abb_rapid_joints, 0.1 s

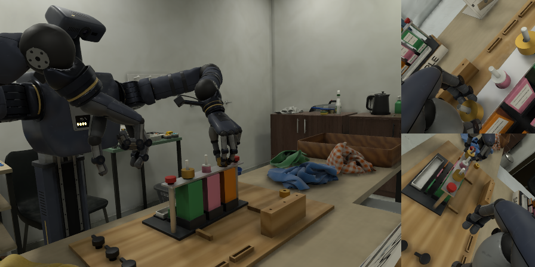R joints 98 51 -89 82 122 -74 -52, 568 -226 1028, 0 0 -100, 17 99 0, 50, tips 15 14 124, 23 79 126, 6 79 125, -10 41 66, -21 39 59. L joints 108 45 -111 109 72 -50 48, 559 129 959, 0 0 -100, -90 43 0, 24, tips 15 -27 124, 24 -65 125, 6 -66 125, -10 -41 57, -22 -42 51. Torso joints 648. Base. Camera 1003 -551 1153, -60 79 -14, 80 60 -5
T_ROB_R: MoveAbsJ [98.2,51.3,-89.2,81.7,122.2,-73.8,-51.6], vmax, fine, tool0;
T_ROB_R: g_MoveTo 50.2;
T_ROB_R: Set_thumb [14.6,14.0,124.3];
T_ROB_R: Set_index [23.3,79.1,125.6];
T_ROB_R: Set_middle [6.5,79.3,125.5];
T_ROB_R: Set_ring [-9.7,40.5,66.0];
T_ROB_R: Set_little [-21.4,38.6,59.3];
T_ROB_L: MoveAbsJ [107.6,44.6,-111.2,109.1,72.1,-50.0,47.9], vmax, fine, tool0;
T_ROB_L: g_MoveTo 23.7;
T_ROB_L: Set_thumb [15.2,-26.8,123.9];
T_ROB_L: Set_index [24.0,-64.8,125.4];
T_ROB_L: Set_middle [5.7,-66.2,125.1];
T_ROB_L: Set_ring [-10.3,-41.3,56.6];
T_ROB_L: Set_little [-21.7,-41.6,51.4];
Set_torso [647.7];
Set_base [0.0,0.0,0.0];

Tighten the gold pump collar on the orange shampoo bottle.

T_ROB_R: g_MoveTo 50.5;
T_ROB_R: Set_thumb [14.8,14.0,124.3];
T_ROB_R: Set_index [23.3,78.9,125.6];
T_ROB_R: Set_middle [6.5,79.2,125.5];
T_ROB_R: Set_ring [-9.7,40.6,65.5];
T_ROB_R: Set_little [-21.2,38.7,59.1];
T_ROB_L: MoveAbsJ [106.4,46.1,-110.0,106.5,81.3,-45.6,29.4], vmax, fine, tool0;
T_ROB_L: g_MoveTo 8.7;
T_ROB_L: Set_thumb [17.9,-62.7,108.0];
T_ROB_L: Set_index [20.7,-44.9,118.1];
T_ROB_L: Set_middle [5.1,-48.1,117.1];
T_ROB_L: Set_ring [-10.4,-42.4,56.0];
T_ROB_L: Set_little [-21.0,-40.7,52.0];
